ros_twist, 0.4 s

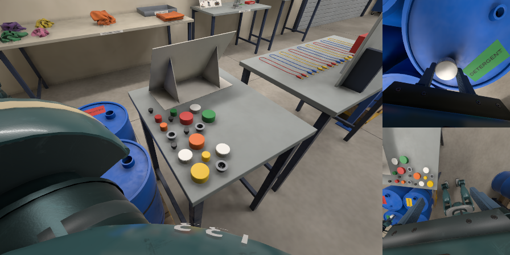R 414 45 478, 0 0 -100, 0 -100 0, 110. L 45 801 34, 0 -1 -100, -14 99 -1, 49. Base. Head 40 44. Camera 92 52 499, 55 46 -69, 64 -77 0

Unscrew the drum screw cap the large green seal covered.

right_twist: {linear: {x: 0.000, y: 0.000, z: 0.000}, angular: {x: 0.00, y: 0.00, z: 0.00}}
right_gripper: {position: 0.110}
left_twist: {linear: {x: -0.002, y: -0.001, z: 0.000}, angular: {x: -0.02, y: -0.01, z: 0.01}}
left_gripper: {position: 0.061}
cmd_vel: {linear: {x: 0.000, y: 0.000}, angular: {z: 0.000}}
head: {pan: 0.00, tilt: 0.00}
